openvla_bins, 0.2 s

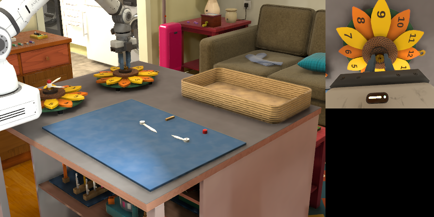R -169 -191 2017, 3 93 36, 78 -24 57, 24. Base. Camera 625, -2 -93 -36

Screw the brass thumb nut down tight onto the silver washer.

128 128 128 131 208 159 0 128 128 128
